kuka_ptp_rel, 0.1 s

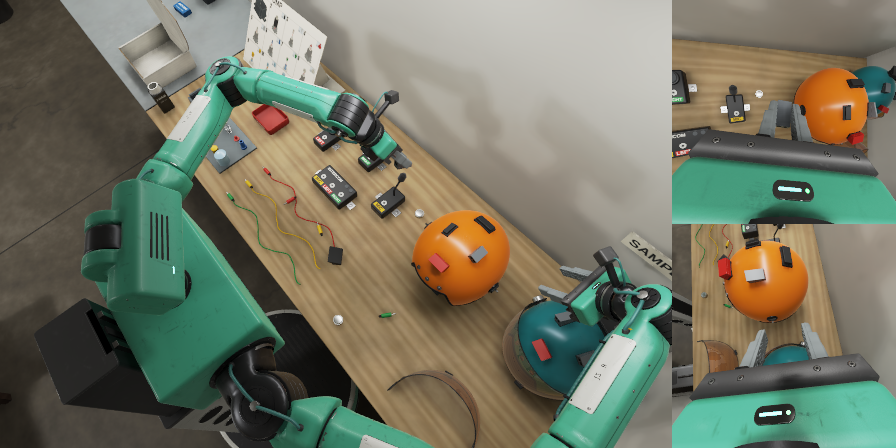R joints 100 63 -94 74 -48 85 -79, 649 -412 330, 4 65 -76, 100 -1 5, 51. L joints 90 32 -80 106 -106 70 66, 633 22 315, 43 -38 -82, -24 -92 30, 20. Torso joints 656. Base. Camera 202 -427 1205, 20 42 -89, 78 -62 -12

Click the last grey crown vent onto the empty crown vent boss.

L: PTP_REL {A1 0.92, A2 -3.21, A3 -0.30, A4 -0.05, A5 -2.40, A6 1.69, A7 5.20}
L: GRIP(0.0)
